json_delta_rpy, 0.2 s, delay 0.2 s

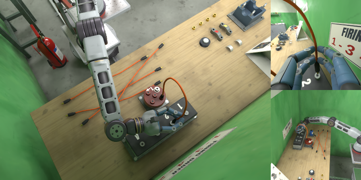R 1114 -38 200, 37 91 -21, 93 -38 -1, 3, tips 19 -8 146, 18 11 147, -18 11 147, -18 -7 146. Base. Camera 1145 -248 926, -29 18 -94, 56 83 -2

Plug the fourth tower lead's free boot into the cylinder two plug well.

{"arm": {"position": {"x": -0.9, "y": -3.9, "z": -4.5}, "rotation": {"roll": 3.6, "pitch": -0.6, "yaw": -0.1}, "grip": 0.00}}
